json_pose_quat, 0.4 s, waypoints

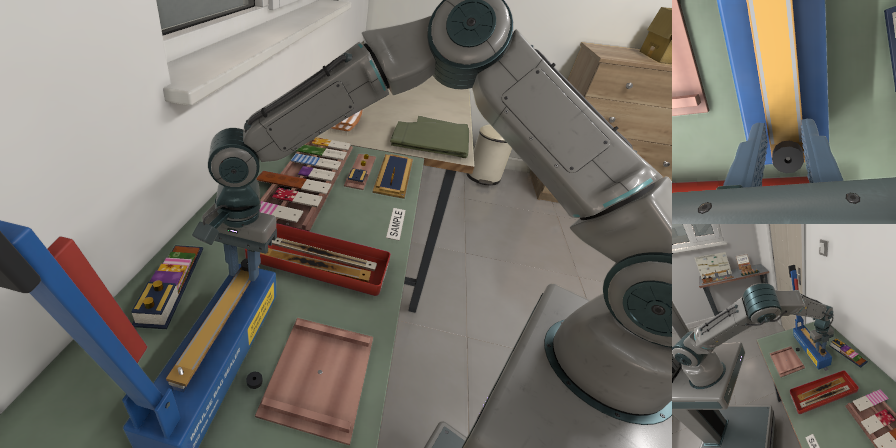R 606 190 109, 0 1 -100, 92 39 0, 28. Base. Camera 180 515 609, 47 -65 -59, -78 -62 7
{"arm": {"position": [0.606, 0.190, 0.109], "rotation": [0.001, -0.552, -0.834, -0.003], "gripper": 0.028}, "base": [0.000, 0.000, 0.000]}

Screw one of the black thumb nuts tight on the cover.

{"arm": {"position": [0.616, 0.170, 0.109], "rotation": [-0.002, -0.525, -0.851, 0.003], "gripper": 0.000}, "base": [0.000, 0.000, -0.001]}
